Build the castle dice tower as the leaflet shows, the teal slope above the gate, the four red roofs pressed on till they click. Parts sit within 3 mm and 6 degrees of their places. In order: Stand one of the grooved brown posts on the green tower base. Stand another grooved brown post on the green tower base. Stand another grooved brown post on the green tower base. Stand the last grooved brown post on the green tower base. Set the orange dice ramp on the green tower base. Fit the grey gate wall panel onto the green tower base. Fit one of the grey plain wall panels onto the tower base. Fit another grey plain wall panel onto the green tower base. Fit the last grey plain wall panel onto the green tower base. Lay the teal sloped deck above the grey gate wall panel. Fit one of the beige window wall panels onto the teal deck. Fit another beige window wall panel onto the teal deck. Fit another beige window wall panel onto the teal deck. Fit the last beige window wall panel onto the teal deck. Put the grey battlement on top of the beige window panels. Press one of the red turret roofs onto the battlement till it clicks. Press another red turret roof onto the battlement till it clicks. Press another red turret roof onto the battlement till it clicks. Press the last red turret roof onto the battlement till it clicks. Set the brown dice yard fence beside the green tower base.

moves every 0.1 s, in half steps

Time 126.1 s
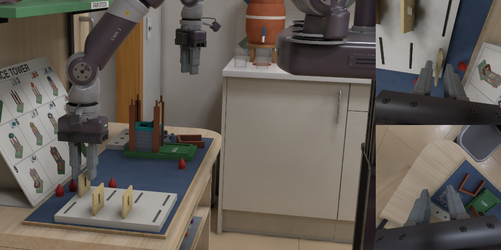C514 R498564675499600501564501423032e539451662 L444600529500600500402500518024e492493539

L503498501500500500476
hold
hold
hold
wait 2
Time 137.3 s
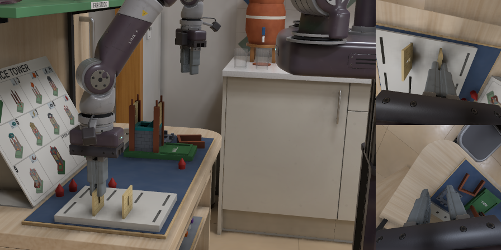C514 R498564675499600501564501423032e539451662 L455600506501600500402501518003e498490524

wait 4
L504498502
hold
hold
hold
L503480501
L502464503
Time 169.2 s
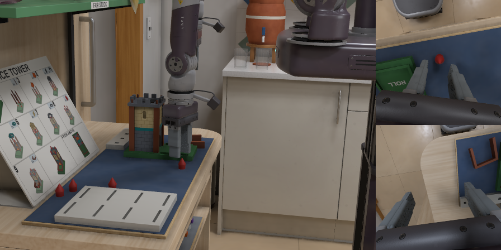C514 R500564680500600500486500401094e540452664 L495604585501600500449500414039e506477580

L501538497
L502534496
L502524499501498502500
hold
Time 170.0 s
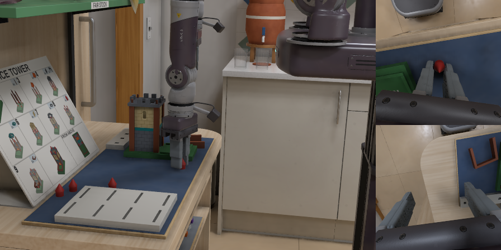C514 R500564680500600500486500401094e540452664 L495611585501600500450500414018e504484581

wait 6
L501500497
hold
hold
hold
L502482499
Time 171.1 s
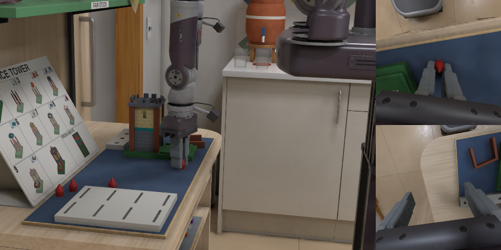C514 R500564680500600500486500401094e540452664 L495611585501600500450500414017e504484580

L501462502
L498440513
L494422522
L489410532
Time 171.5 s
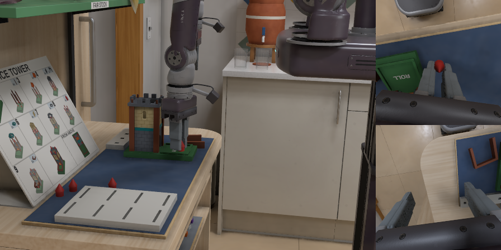C514 R500564680500600500486500401094e540452664 L494600587500600500450500414017e508474581

L487404538
L488404539
L487404542
L483410550
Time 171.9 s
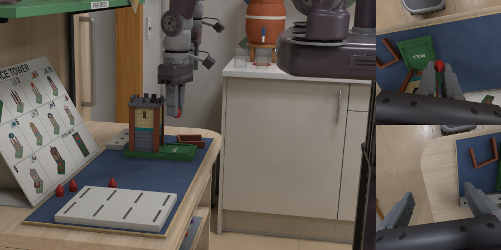C514 R500564680500600500486500401094e540452664 L490578597500600500450500414017e515458582

L478422561
L468444576
L463466587
L463484587
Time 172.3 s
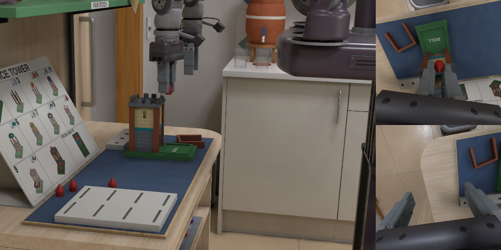C514 R500564680500600501486501401094e540452664 L484568613501600499450499414017e519455587

L468496576
L479506552
L490512527
L496510509
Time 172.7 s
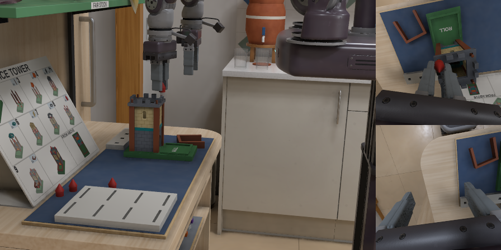C514 R500564680500600500486500401094e540452664 L479570622501600499450500414017e517460593

hold
hold
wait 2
L503500498
L503502498
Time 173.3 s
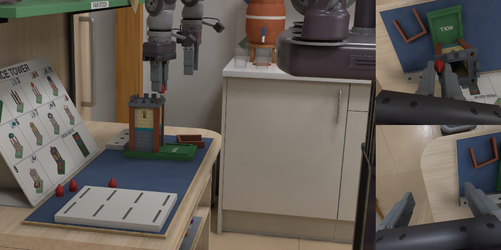C514 R500564680500600500486500401094e540452664 L479570622500600500450500414017e517461594

L502506496502500499500
L501510497
L501510497
L502510499
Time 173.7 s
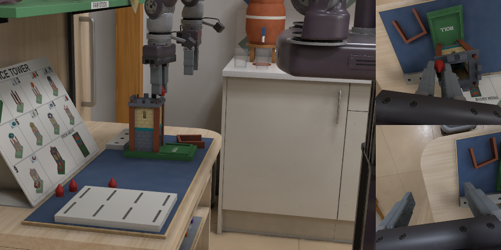C514 R500564680500600500486500401094e540452664 L479572622501600500450501414017e516462594

L502508499
L503506498
hold
hold
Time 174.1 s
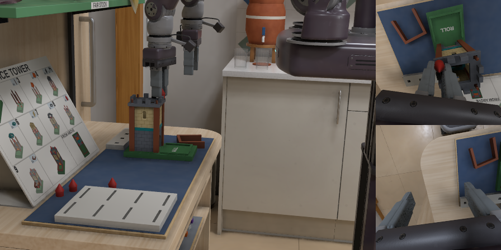C514 R500564680500600500486500401094e540452664 L479573622501600500450501414017e515463594

L501498497
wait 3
L502502499
L503506498
L502510496
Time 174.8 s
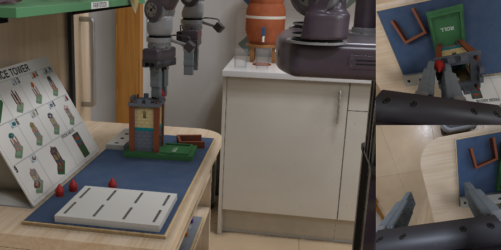C514 R500564680500600500486500401094e540452664 L479574622501600500450501414017e515464594

L504516495
L504522495
hold
hold
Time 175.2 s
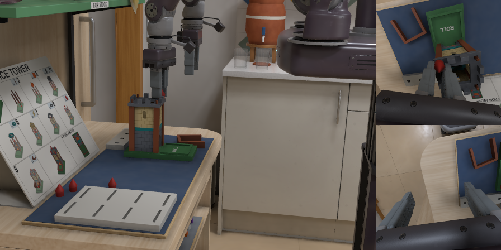C514 R500564680500600500486500401094e539452665 L479574622500600500450501414017e515464594

L502510496
L502500496500500500510
L503500498500500500507
L503498498
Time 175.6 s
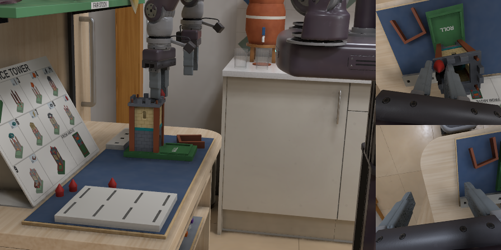C514 R499564680500600500486500401094e539452664 L479574622501600500450501414025e515464594

hold
hold
hold
hold
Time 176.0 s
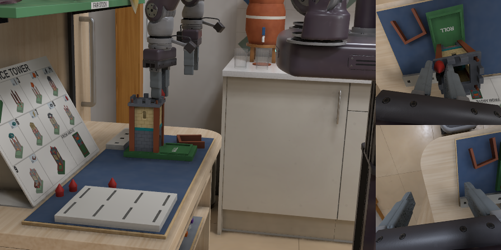C514 R500564680500600500486500401094e540452664 L479574622501600500450501414024e515464594

hold
L501482497
L501466497
L500456493
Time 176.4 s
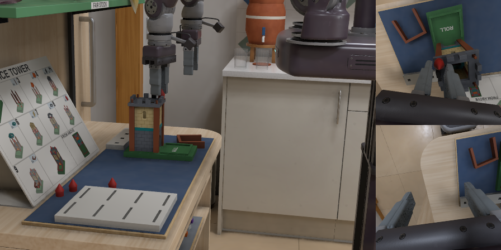C514 R500564680500600500486500401094e540452664 L479571622501600500450501414024e516461594

L500460484
L496474465500494500500
L491492445500486500500
L485506423500476500500
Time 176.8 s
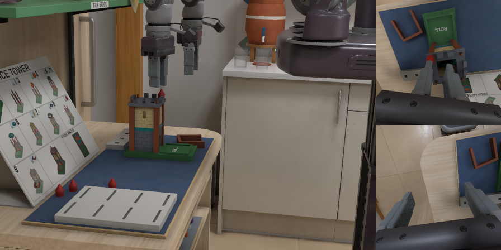C514 R500564680500600500486500401094e540452664 L478566618501600500452501412024e517457589

L481514404499468498500
L480520394497464499500
L479522392498464501500
L479524389498462501500
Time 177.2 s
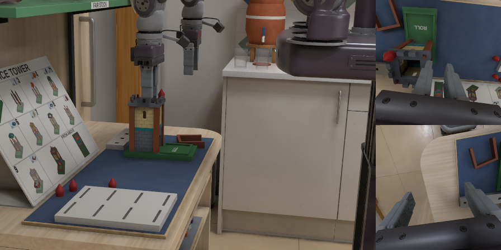C514 R500564680500600500486500401094e540452664 L474570596501600500476501403024e512457578

L479526392498462501500
L478534395498466501500
L476542399498470501500
L473550402498474501500
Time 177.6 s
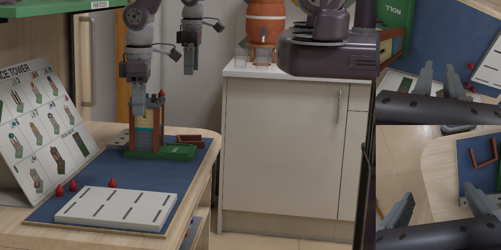C514 R500564680500600500486500401094e540452664 L469577574501600500501500400024e506461566

L473558407498476501500
L474564411498478501500
L475564413498480501500
L475562417499482503500
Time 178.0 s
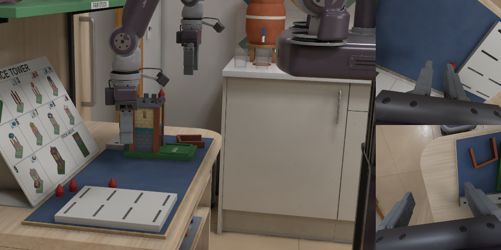C514 R500564680500600500486500401094e540452664 L464588558501600500515500401024e499472555

L477560428499484503500
L486550452498490501500
L495538475498494501500
L498520492
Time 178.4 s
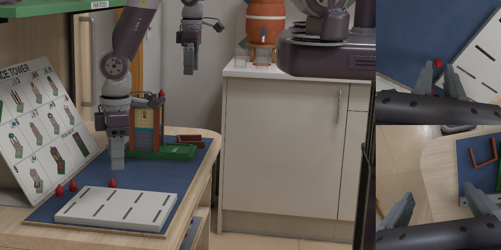C514 R500564680500600501486501401094e540452664 L460600545501600501525500403024e495483548

hold
hold
hold
hold
hold
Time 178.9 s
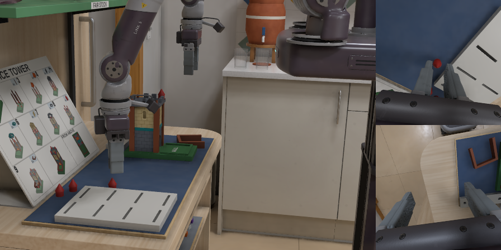C514 R500564680500600500486501401094e540452664 L459601545501600500525500403024e495484548

L502510499
L503522501
L503534501
L500538500
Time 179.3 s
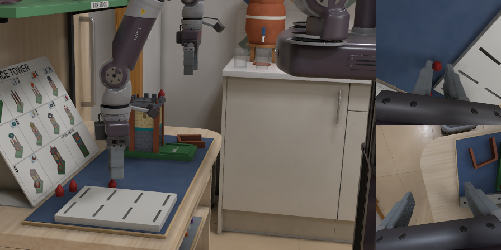C514 R500564680500600500486501401094e540452664 L459606545501600500525500403024e494488548

L500534500
L500524500
L503510501
L503502501
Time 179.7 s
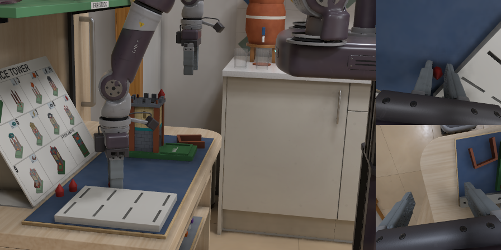C514 R500564680500600501486501401094e540452664 L459611545501600500525500403024e494493548

hold
L503498501500500500476
hold
hold
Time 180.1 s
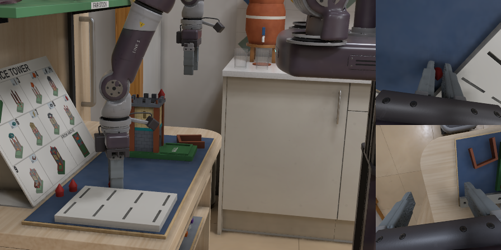C514 R500564680500600500486501401094e540452664 L459611545501600500525500403017e494493548

hold
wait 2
L501480502
L502458508
L502434527
